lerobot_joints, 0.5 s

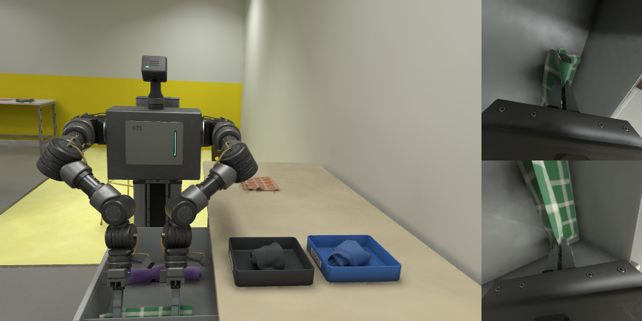R joints 88 2 -124 76 -50 -20 -103, 637 -67 724, 44 -1 -90, 90 -2 44, 4. L joints 87 7 -122 78 -50 -22 71, 640 90 724, 44 -1 -90, 90 -2 44, 4. Torso joints 659. Base. Camera 1629 101 1385, -96 15 -22, 14 99 5
{"right_j1.pos": 87.9, "right_j2.pos": 2.3, "right_j3.pos": -123.8, "right_j4.pos": 76.1, "right_j5.pos": -50.5, "right_j6.pos": -19.6, "right_j7.pos": -103.2, "right_grip.pos": 3, "left_j1.pos": 87.2, "left_j2.pos": 6.8, "left_j3.pos": -121.9, "left_j4.pos": 78.4, "left_j5.pos": -49.6, "left_j6.pos": -21.6, "left_j7.pos": 71.0, "left_grip.pos": 4, "t1.pos": 658.9, "forward.pos": 0.0, "left.pos": 0.0, "turn_left.pos": 0.0}

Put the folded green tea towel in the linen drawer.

{"right_j1.pos": 83.6, "right_j2.pos": 2.4, "right_j3.pos": -126.2, "right_j4.pos": 83.9, "right_j5.pos": -49.4, "right_j6.pos": -32.6, "right_j7.pos": -97.2, "right_grip.pos": 4, "left_j1.pos": 83.2, "left_j2.pos": 7.5, "left_j3.pos": -125.3, "left_j4.pos": 86.4, "left_j5.pos": -46.5, "left_j6.pos": -34.1, "left_j7.pos": 75.8, "left_grip.pos": 0, "t1.pos": 658.9, "forward.pos": 0.1, "left.pos": 0.0, "turn_left.pos": 0.0}
